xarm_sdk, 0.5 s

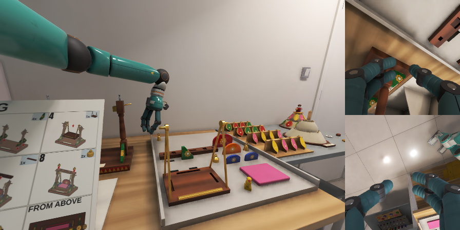R 363 -407 327, 1 1 -100, -65 76 0, 29, tips 0 -24 145, 12 23 146, -12 23 147. L 435 483 123, -31 0 -95, 1 -100 0, 20, tips 0 19 146, 12 -18 146, -12 -18 146. Base. Head 46 11. Camera 173 67 284, 68 70 -20, 72 -70 0
right.set_servo_cartesian([362.9, -407.0, 327.3, 179.9, 0.9, -139.6])
right.set_gripper_position(198)
right.move_thumb(0.0, -23.7, 145.3)
right.move_index(11.5, 22.7, 146.3)
right.move_middle(-11.5, 22.9, 146.7)
left.set_servo_cartesian([435.2, 482.7, 122.6, -179.8, 18.1, 0.4])
left.set_gripper_position(132)
left.move_thumb(0.0, 18.9, 145.8)
left.move_index(11.5, -17.8, 146.4)
left.move_middle(-11.5, -17.6, 146.3)
base.move(0.0, 0.0, 0.0)
head.move(45.7, 11.5)

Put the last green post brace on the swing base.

right.set_servo_cartesian([362.5, -406.9, 327.4, 179.9, 1.0, -139.6])
right.set_gripper_position(201)
right.move_thumb(0.0, -23.9, 145.6)
right.move_index(11.5, 23.0, 146.4)
right.move_middle(-11.5, 23.3, 146.8)
left.set_servo_cartesian([493.4, 367.5, 114.4, -179.9, 21.5, -22.5])
left.move_thumb(0.0, 19.0, 145.8)
left.move_index(11.5, -17.9, 146.3)
left.move_middle(-11.5, -17.7, 146.3)
base.move(0.1, -0.1, 0.0)
head.move(45.6, 11.5)
